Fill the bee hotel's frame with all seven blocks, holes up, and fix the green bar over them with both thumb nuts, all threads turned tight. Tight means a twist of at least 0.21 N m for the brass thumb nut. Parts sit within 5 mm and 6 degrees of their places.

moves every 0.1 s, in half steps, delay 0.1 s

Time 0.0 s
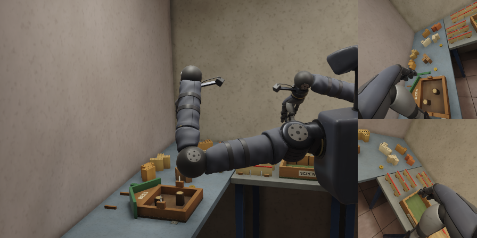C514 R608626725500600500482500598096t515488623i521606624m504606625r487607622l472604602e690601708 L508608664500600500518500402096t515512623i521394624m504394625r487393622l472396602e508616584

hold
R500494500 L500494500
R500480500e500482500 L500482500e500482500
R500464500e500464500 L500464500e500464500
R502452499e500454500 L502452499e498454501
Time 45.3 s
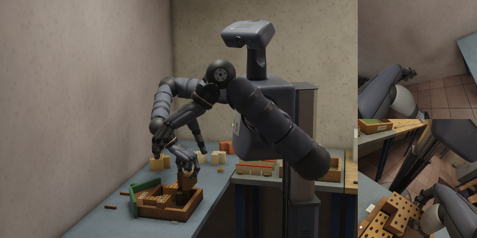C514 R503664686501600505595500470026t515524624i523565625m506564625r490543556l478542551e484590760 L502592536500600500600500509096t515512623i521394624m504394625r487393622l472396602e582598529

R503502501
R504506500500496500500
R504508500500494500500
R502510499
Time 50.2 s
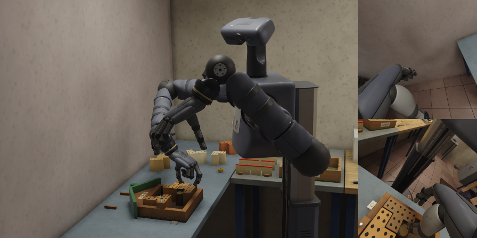C514 R503670686501600505596500472045t515516624i523576626m506577626r490540566l478539559e483592758 L502588536500600500600500509096t515512623i521394624m504394625r487393622l472396602e582595529

R500446500e501450502 L501446502e495450498
R500452500e501456502 L500454500e497456499
R500458500e500460500 L500458500e500460500
R500460500e500458500 L500460500e500460500
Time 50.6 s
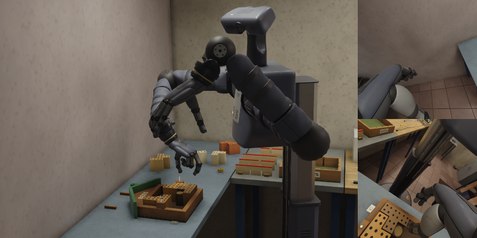C514 R503659686501600505596500472045t515516624i523576626m506577626r490540566l478539559e483581759 L502577536500600500600500509096t515512623i521394624m504394625r487393622l472396602e581584528

R500460500e500460500 L500460500e500458500
R500460500l501500501e500460500 L502460499e503460501
R500458500e500456500 L501456502e500458500
R500456500e500456500 L501456502e500456500
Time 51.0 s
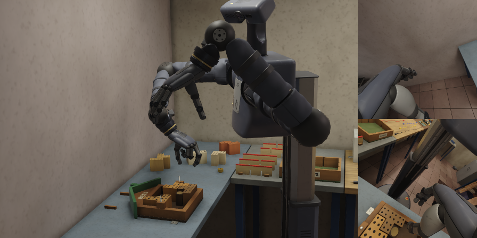C514 R503650686501600505596500472045t515516624i523576626m506577626r490540566l478539559e483573759 L502568536500600500600500509096t515512623i521394624m504394625r487393622l472396602e581575528

R500458500e500456500 L500458500e500456500
R501462502e500460500 L500462500e503460501
R501470502e499464498 L500470500e508464503
R500484500e499478498 L500484500e505476502
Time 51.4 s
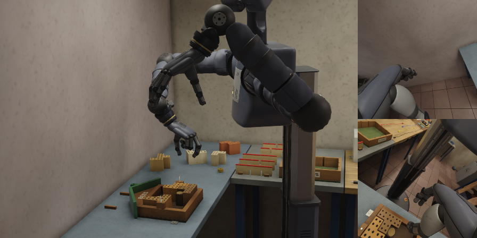C514 R503641686501600505596500473045t515516624i523576626m506577626r490540566l479539560e483563759 L502559536500600500600500509096t515512623i521394624m504394625r487393622l472396602e581566528

hold
hold
hold
R500498500
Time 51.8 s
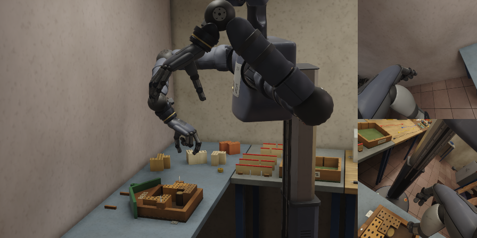C514 R503639686501600505596500472045t515516624i523576626m506577626r490540566l479539560e483560758 L502557536500600500600500509096t515512623i521394624m504394625r487393622l472396602e582563529

hold
hold
R501500497498500501500
R501500493
R500502487496498502500e499512498
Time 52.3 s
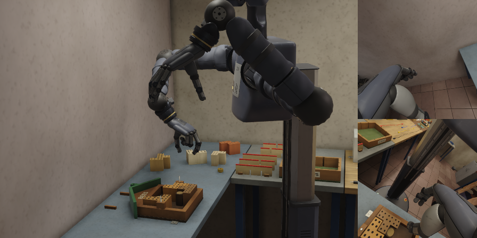C514 R503639685501600505596500472045t515516624i523576626m506577626r490540566l479539560e483560758 L502557536500600500600500508096t515512623i521394624m504394625r487393622l472396602e582563529

R499502480496498505500e500524496
R500502475492498506500e501526497
R499504469490498507500e501532493
R498504462489498508500e501538488
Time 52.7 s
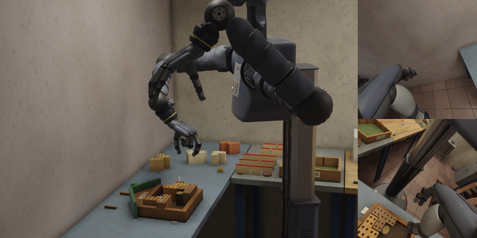C514 R503639681498600501596502474045t515516624i523576626m506577626r490540566l479539560e483564757 L502557536500600500600500509096t515512623i521394624m504394625r487393622l472396602e582563529

R497502456487500509500e503540492
R496500453485500510500e505550488
R494496449483502511500e508554489
R491494444481506512500e512560489
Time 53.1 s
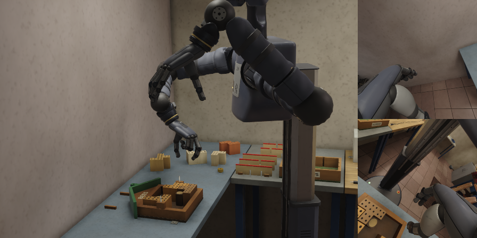C514 R502640672492599491596506474045t515516624i523576626m506577626r490540566l479539560e484574755 L502557536500600500600500509096t515512623i521394624m504394625r487393622l472396602e582563529

R487490441480510513500e516562487
R483486441479514511500e519564490
R479482443478520509500e526568489
R476478445476524506500e533574490
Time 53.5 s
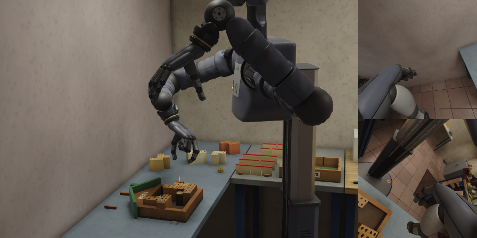C514 R499638659482596478594510466045t515516624i523576626m506577626r490540566l479539560e487587752 L502557536500600500600500509096t515512623i521394624m504394625r487393622l472396602e582563529

R471474450474528502500e537574489
R467472459474534498500e544572493
R465468468474538493500e551570494
R462468479473540487500e558570494 L501498502
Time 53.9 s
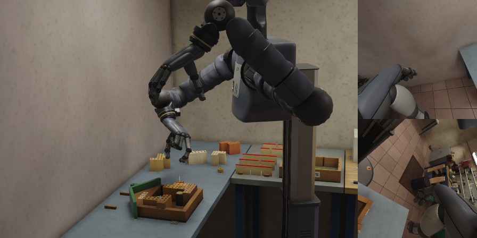C514 R492632647475591466584503446045t515516624i523576626m506577626r490540566l479539560e495602750 L502557536500600500600500509096t515512623i521394624m504394625r487393622l472396602e582563529

R457470491472542481500e563568496
R453476504472546476500e571566497
R448482521472548472500e576562499
R445492538475550470500e580558499
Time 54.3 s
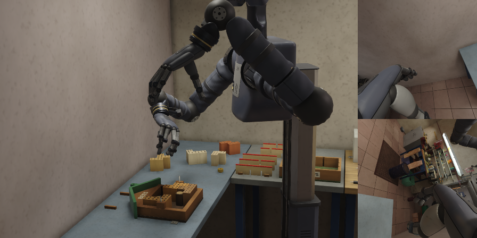C514 R483626644475586456561479424045t515516624i523576626m506577626r490540566l479539560e508617748 L502557536500600500600500509096t515512623i521394624m504394625r487393622l472396602e582563529

R443502555477552469500e587552497
R442514571479554468500e592546499
R446528587481556467500e596540502
R455542603482556466500e600534502
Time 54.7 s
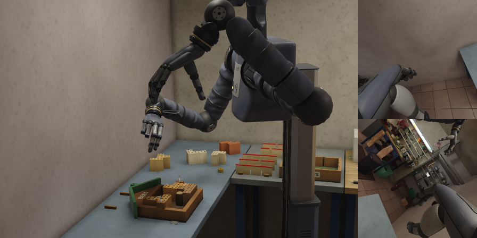C514 R471626655477584450521454414045t515516624i523576626m506577626r490540566l479539560e526628748 L502556536500600500600500508096t515512623i521394624m504394625r487393622l472396602e582563529

R465554618487558466500e602526501
R476562630490558467500e602518501
R490568641492558468500e602510501
R506572650497558468500e602502501
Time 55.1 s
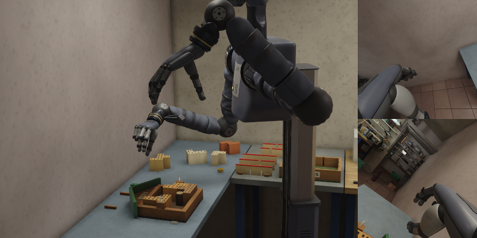C514 R463637680477584451471446421045t515516624i523576626m506577626r490540566l479539560e548634748 L502557536500600500600500509096t515512623i521394624m504394625r487393622l472396602e582563529

R523574655499556469500e600496502
R541574659500554470500e598490503
R555568661503554471500e596484502
R568560661506552472500e590478500
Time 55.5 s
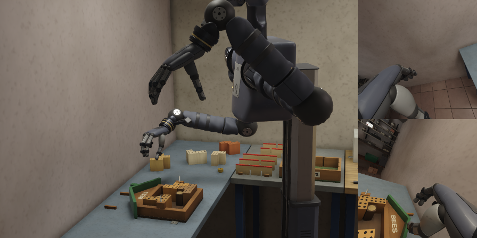C514 R467653714478588458430456443045t515516624i523576626m506577626r490540566l479539560e570634749 L502557536500600500600500509096t515512623i521394624m504394625r487393622l472396602e582563529

R580552657509548475500e586472500
R588544650510546477500e581468500
R596532644511544478500e575466501
R598522636512542480500e570464500
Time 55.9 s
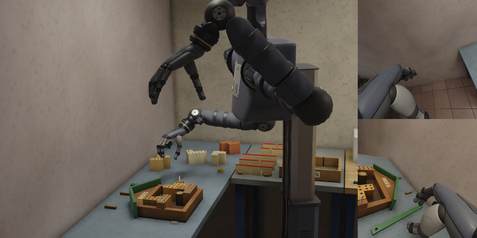C514 R484665749482594470407474472045t515516624i523576626m506577626r490540566l479539560e589628749 L502556536500600500600500508096t515512623i521394624m504394625r487393622l472396602e582563529

R600510626513538482500e563462499
R599502615513534482500
R592494603514530484500
R587488592513528486500
